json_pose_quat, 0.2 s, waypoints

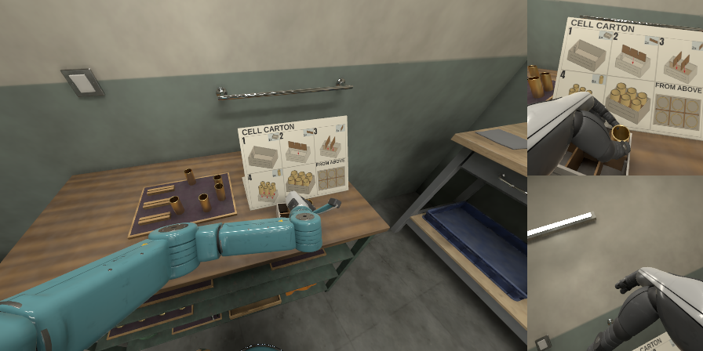R 426 3 592, 34 90 -26, 91 -25 34, 96, tips 15 -12 123, 21 106 124, 4 106 125. L 553 -81 69, 53 -50 -68, -69 -73 0, 16, tips 15 -25 125, 15 -67 125, 7 -45 62. Base. Camera 153 12 545, 73 10 -67, 14 -99 0
{"right": {"position": [0.426, 0.003, 0.592], "rotation": [0.249, -0.563, -0.560, -0.554], "gripper": 0.096, "thumb": [0.015, -0.012, 0.123], "index": [0.021, 0.106, 0.124], "middle": [0.004, 0.106, 0.125]}, "left": {"position": [0.553, -0.081, 0.069], "rotation": [0.148, 0.852, -0.339, 0.369], "gripper": 0.016, "thumb": [0.015, -0.025, 0.125], "index": [0.015, -0.067, 0.125], "middle": [0.007, -0.045, 0.062]}, "base": [0.000, 0.000, 0.000]}

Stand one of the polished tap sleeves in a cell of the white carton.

{"left": {"position": [0.553, -0.081, 0.070], "rotation": [0.147, 0.853, -0.339, 0.369], "gripper": 0.002, "thumb": [0.016, -0.025, 0.125], "index": [0.015, -0.066, 0.125]}}
